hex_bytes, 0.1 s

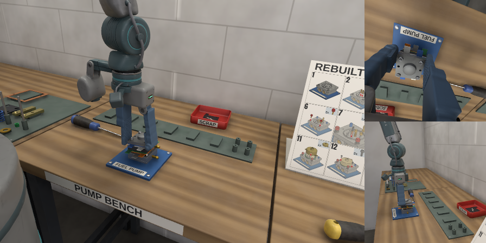R -113 308 524, -1 100 1, -92 -1 39, 55. Base. Camera 372, 3 43 90, 100 -7 0

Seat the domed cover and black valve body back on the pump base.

8008008008008008007A9800800800
